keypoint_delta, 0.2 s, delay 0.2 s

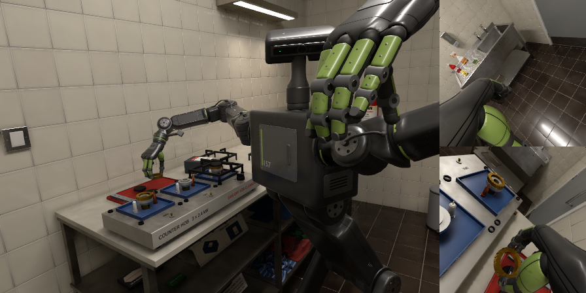R -301 366 1207, -1 100 0, -52 0 -85, 47, tips 15 15 124, 24 77 125, 6 77 125, -10 42 56, -22 41 51. L 146 48 311, 0 100 0, 89 0 46, 96, tips 15 12 123, 21 -106 124, 4 -106 125, -13 -107 122, -28 -104 102. Base. Camera 1350, -1 21 98, 100 6 0

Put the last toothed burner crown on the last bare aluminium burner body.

R558477468480500493523500506t501521496i499490498m500490498r500500500l501500500 L500500500500500500500500500 B500500500
